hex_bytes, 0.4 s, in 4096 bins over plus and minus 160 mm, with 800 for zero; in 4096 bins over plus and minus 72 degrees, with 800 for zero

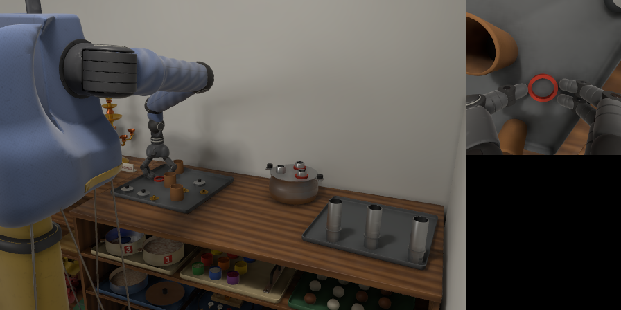R -359 807 2030, 0 100 0, -98 0 18, 53, tips 0 -39 164, 15 36 163, -15 37 164. Base. Camera 823, 0 32 95, 100 1 0

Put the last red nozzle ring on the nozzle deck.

80080384A800800800B6B80082B7CA8007B67F98007B27F4800800800
